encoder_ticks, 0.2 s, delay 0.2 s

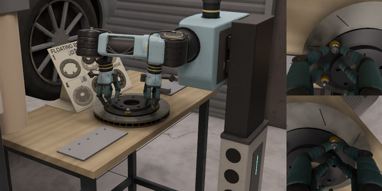R joints 54 24 -80 125 -125 100 142, 308 -5 913, 8 7 -99, -67 74 0, 6, tips 19 -11 130, 19 11 130, -19 4 128, -19 -6 128. L joints 93 26 -109 91 98 -74 159, 458 77 916, -10 -1 -99, 9 -100 0, 19, tips 18 18 131, 19 -18 131, -19 -18 131, -19 18 131. Torso joints 734. Base. Camera -565 1375 1546, 52 -78 -35, -84 -55 0
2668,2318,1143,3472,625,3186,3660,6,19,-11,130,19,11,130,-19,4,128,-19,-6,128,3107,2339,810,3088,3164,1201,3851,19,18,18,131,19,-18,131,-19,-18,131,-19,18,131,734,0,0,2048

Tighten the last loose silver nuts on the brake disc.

2670,2317,1142,3472,629,3184,3648,0,19,-9,129,19,7,129,-19,1,127,-19,-3,127,3107,2337,811,3085,3164,1199,3841,9,18,12,131,19,-14,131,-19,-13,131,-19,12,131,734,0,0,2048
